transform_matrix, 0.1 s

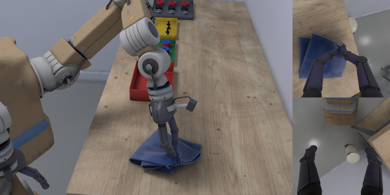R 283 22 968, 0 0 -100, 0 100 0, 126, tips 0 -74 146, 0 74 147. L 406 396 985, 39 -5 -92, 46 -86 24, 0, tips 0 4 145, 0 -13 145. Camera 851 -51 1603, -63 51 -58, 63 78 0
right matrix: -1.000 0.000 -0.002 0.283 0.000 1.000 -0.003 0.022 0.002 -0.003 -1.000 0.968; gripper: 0.126; thumb: 0.000 -0.074 0.146; index: 0.000 0.074 0.147
left matrix: 0.800 0.459 0.385 0.406 0.516 -0.855 -0.051 0.396 0.306 0.240 -0.921 0.985; gripper: 0.000; thumb: 0.000 0.004 0.145; index: 0.000 -0.013 0.145

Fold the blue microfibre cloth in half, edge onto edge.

right matrix: -1.000 0.000 -0.001 0.283 0.000 1.000 -0.002 0.022 0.001 -0.002 -1.000 0.968
left matrix: 0.838 0.406 0.363 0.411 0.464 -0.882 -0.085 0.388 0.286 0.240 -0.928 0.957; thumb: 0.000 -0.024 0.125; index: 0.000 0.028 0.117
